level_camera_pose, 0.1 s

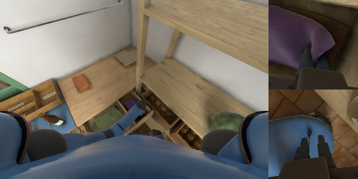R 194 1080 110, 0 100 10, 100 0 0, 21. L 38 873 287, -7 99 9, 60 12 -80, 11. Base. Head 0 58. Camera 1592, 0 85 53, 100 0 0
R548770277500600510600500500021 L510718322493599509560512420011 B500500500 E500500

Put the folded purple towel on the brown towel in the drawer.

L510719321495600507560509421026
